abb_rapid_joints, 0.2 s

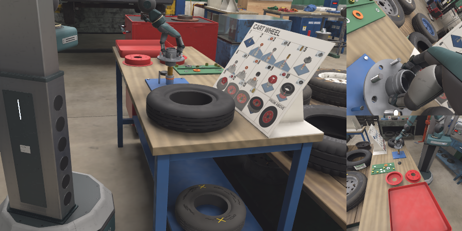R joints 68 28 120 -5 -8, 270 -482 957, -8 -4 -100, 48 -87 -1, 42, tips 16 19 125, 24 76 126, 7 76 125. Torso joints 682. Base. Camera -1130 -848 1261, 90 22 -39, 26 -97 5
MoveAbsJ [67.6,28.0,119.8,-4.8,-8.2], vmax, fine, tool0;
g_MoveTo 41.9;
Set_thumb [15.6,18.6,124.7];
Set_index [24.5,75.5,125.5];
Set_middle [6.6,75.6,125.4];
Set_torso [681.7];
Set_base [0.0,0.0,0.0];

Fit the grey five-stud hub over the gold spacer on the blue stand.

MoveAbsJ [67.6,31.9,119.9,-8.8,-8.2], vmax, fine, tool0;
g_MoveTo 26.9;
Set_thumb [18.4,52.3,114.5];
Set_index [22.1,57.8,121.6];
Set_middle [6.1,60.0,121.1];
